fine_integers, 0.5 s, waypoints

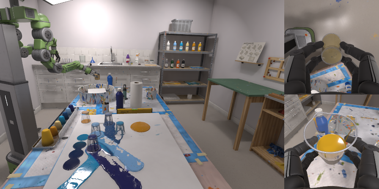R 636 -291 194, 67 -55 -50, -63 -77 0, 58, tips 18 -38 147, 18 37 146, -18 37 146, -18 -38 146. L 584 300 316, -1 0 -100, 100 0 -1, 35, tips 18 25 146, 18 -25 146, -18 -23 146, -18 23 147. Base. Camera -878 -1457 559, 89 34 -31, 37 -93 3
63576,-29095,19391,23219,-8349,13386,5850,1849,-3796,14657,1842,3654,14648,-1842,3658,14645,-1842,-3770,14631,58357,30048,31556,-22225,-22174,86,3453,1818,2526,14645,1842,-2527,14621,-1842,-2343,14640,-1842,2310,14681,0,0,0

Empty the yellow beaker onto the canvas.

61411,-28316,31268,23168,-8356,13393,4356,1849,-2918,14564,1842,2304,14458,-1842,2277,14441,-1842,-2399,14435,58336,30053,31580,-22227,-22176,84,1933,1862,1790,14442,1942,-1553,14350,-1742,-1449,14353,-1742,1608,14539,10,9,2
